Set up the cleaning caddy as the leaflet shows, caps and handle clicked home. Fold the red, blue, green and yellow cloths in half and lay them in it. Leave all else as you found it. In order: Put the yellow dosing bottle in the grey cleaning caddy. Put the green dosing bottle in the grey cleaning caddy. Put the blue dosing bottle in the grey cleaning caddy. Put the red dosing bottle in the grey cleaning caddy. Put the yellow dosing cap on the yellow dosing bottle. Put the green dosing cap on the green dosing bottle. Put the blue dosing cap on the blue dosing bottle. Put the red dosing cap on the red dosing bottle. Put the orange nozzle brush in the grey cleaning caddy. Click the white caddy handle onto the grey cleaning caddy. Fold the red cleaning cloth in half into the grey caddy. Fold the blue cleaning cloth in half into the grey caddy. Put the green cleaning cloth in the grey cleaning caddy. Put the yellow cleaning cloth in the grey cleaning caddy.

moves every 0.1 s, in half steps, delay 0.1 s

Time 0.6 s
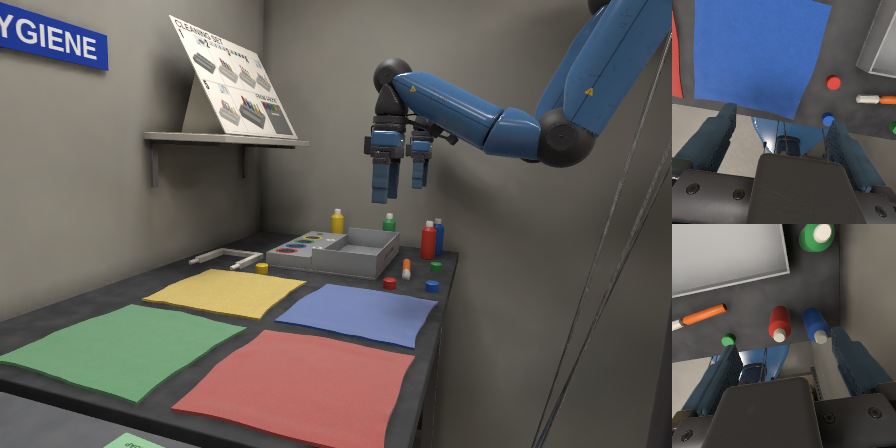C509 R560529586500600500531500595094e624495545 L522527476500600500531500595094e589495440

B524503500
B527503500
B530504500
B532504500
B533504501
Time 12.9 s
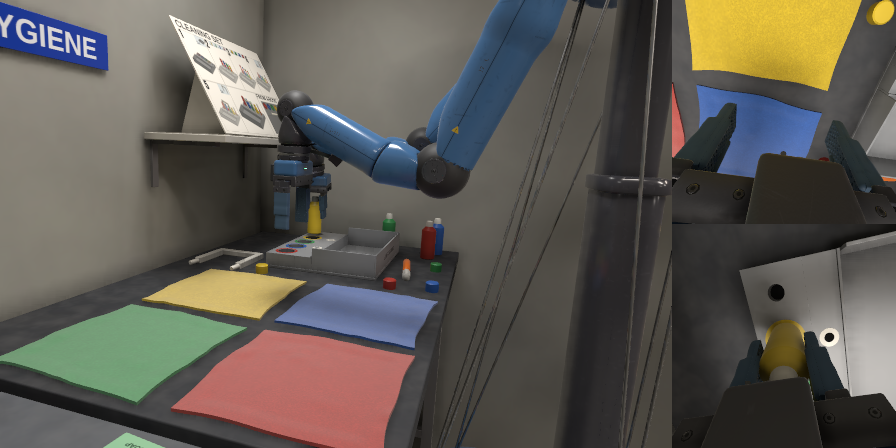C509 R486555591507598519595500468041e557498553 L478543484500600500531500595094e545510448

hold
hold
R500502500
R500506500
R500510500
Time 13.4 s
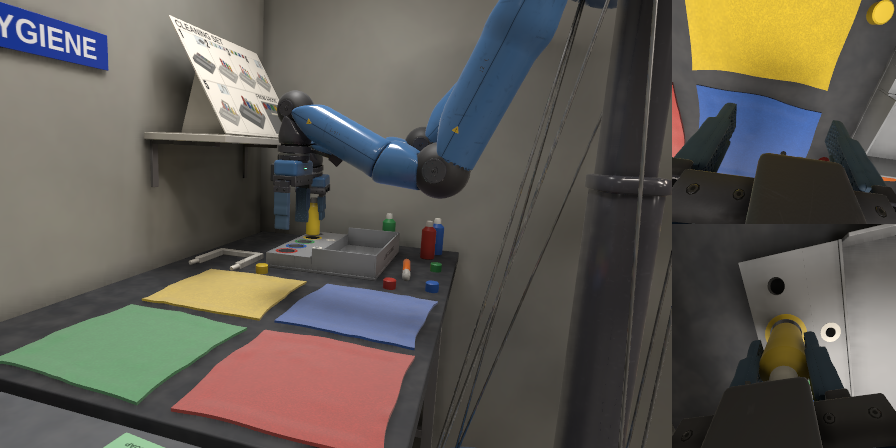C509 R485557590507598519595500468041e557498553 L478543484500600500531500595094e545510448

R500514500
R500520500
R502524500
R502524500
R500522500
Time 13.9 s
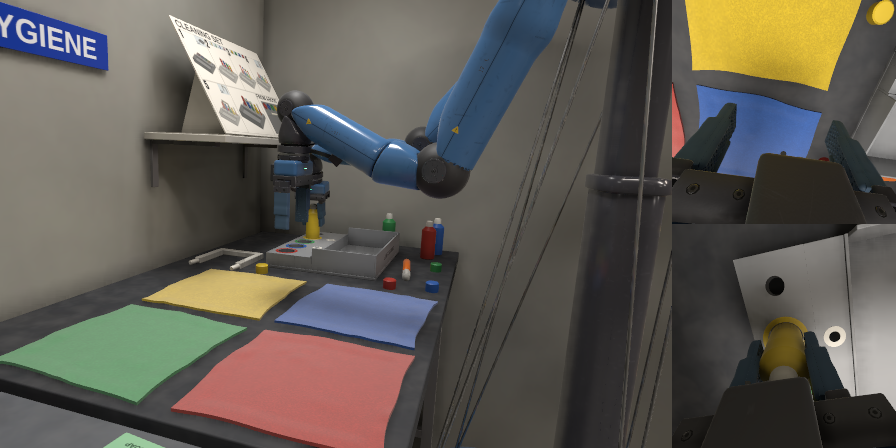C509 R486562590507598519595500468041e557498553 L478543484500600500531500595094e545510448

R500520500
R500518500
R500512500
R500506500
hold
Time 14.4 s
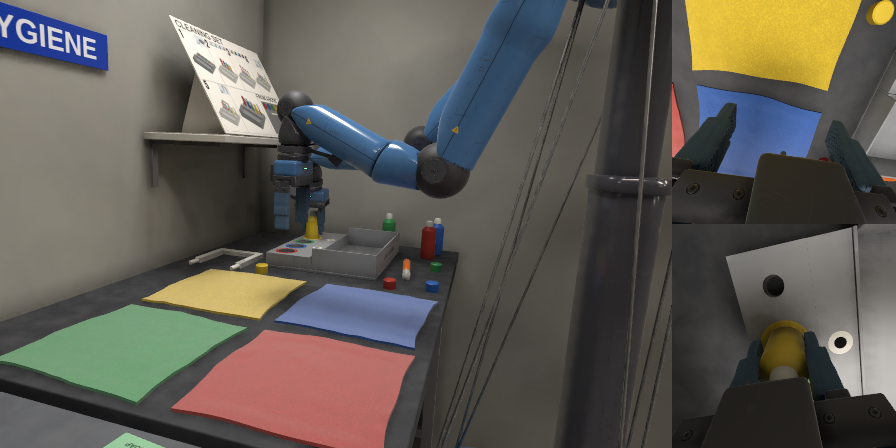C509 R485567590507598519595500468041e556498553 L478543484500600500531500595094e545510448

hold
hold
R500500500502500500527
hold
hold
hold
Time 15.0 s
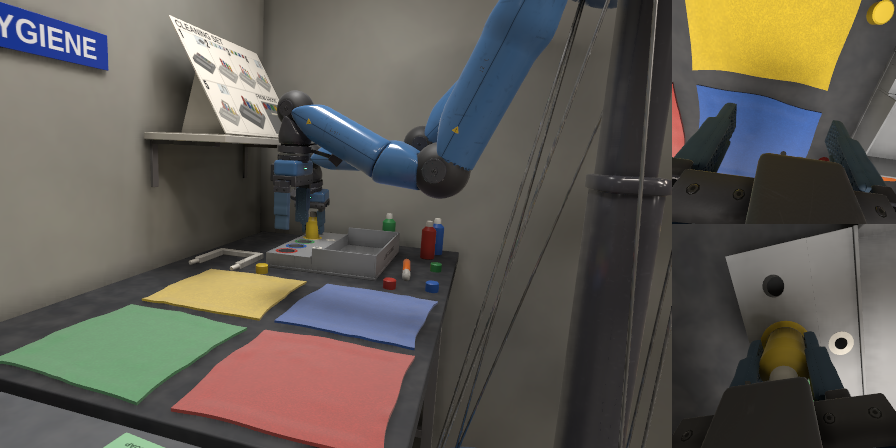C509 R485567590506598520595500468055e556498553 L478543484500600500531500595094e545510448

hold
hold
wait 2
R502490500
R502476502500500500503
R503458505
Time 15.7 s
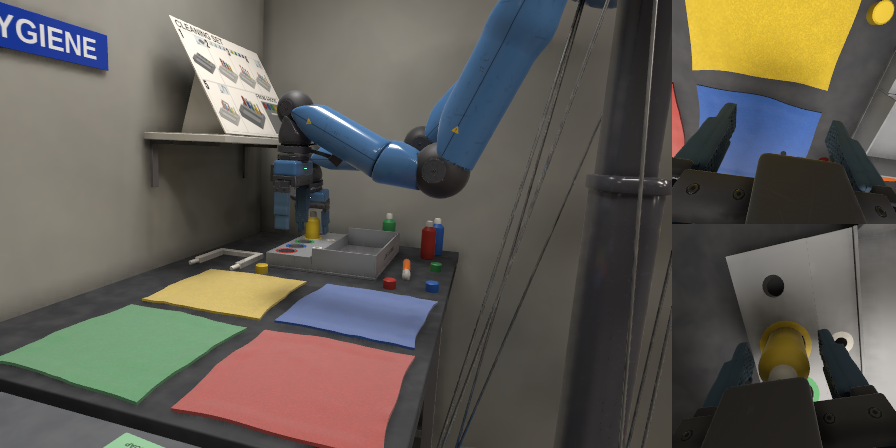C509 R485565590506598520595500468068e557498553 L478543484500600500531500595094e545510448

R507442507498500500505
R516432511
R532432513
R556456515
R576482518
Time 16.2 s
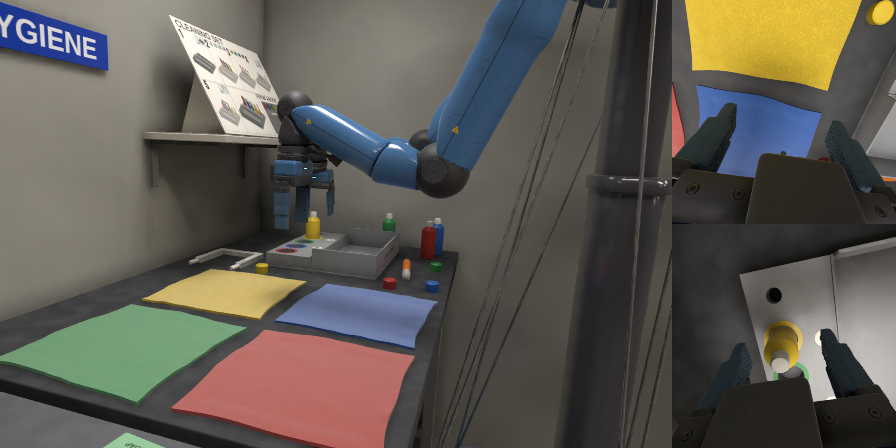C509 R490549593506598519595501469073e563502553 L478543484500600500531500595094e545510448

R586496518
R589500516
R589500516
R587500516
R587500516
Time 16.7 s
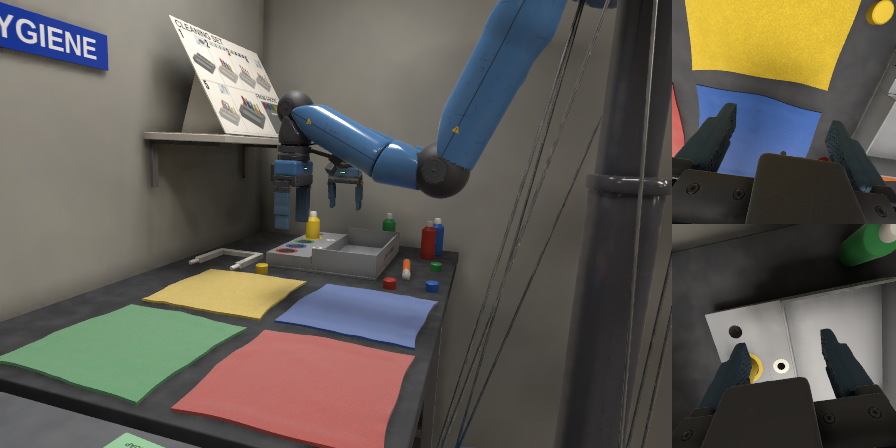C509 R514548598506598519595501469073e581511550 L478543484500600500531500595094e545510448

R586500518
R584506520
R582514521
R571522522
R555526521
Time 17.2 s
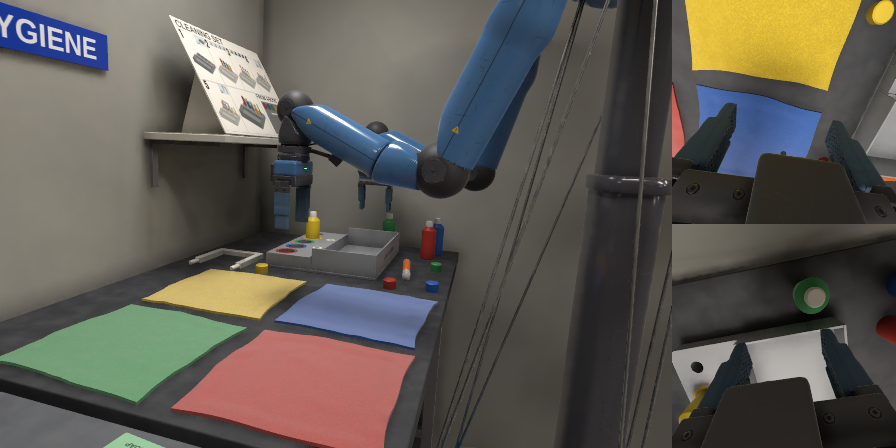C509 R537550604506598519595500468073e595515546 L478543484500600500531500595094e545510448

R536522516
R521514509
R510508504
hold
hold
